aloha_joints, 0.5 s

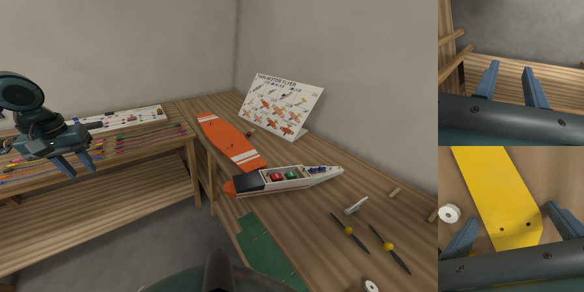R joints 109 94 -136 45 109 -71 -79, 212 -770 12, 0 1 -100, -47 88 0, 99. L joints 110 76 -99 112 98 -98 60, 392 367 198, 1 0 -100, -40 92 -1, 34. Torso joints 375. Base. Head 0 38. Camera 115 1 495, 79 0 -61, 0 -100 0
[1.927, 1.331, -1.724, 1.956, 1.715, -1.706, 1.042, 0.31, 1.902, 1.638, -2.368, 0.793, 1.901, -1.234, -1.383, 0.90, 0.375, 0.000, 0.000, 0.000, 0.000, 0.663]

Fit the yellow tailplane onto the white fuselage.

[1.928, 1.329, -1.723, 1.956, 1.716, -1.707, 1.044, 0.31, 1.894, 1.626, -2.392, 0.778, 1.938, -1.228, -1.397, 0.75, 0.374, 0.000, 0.000, 0.000, 0.000, 0.663]
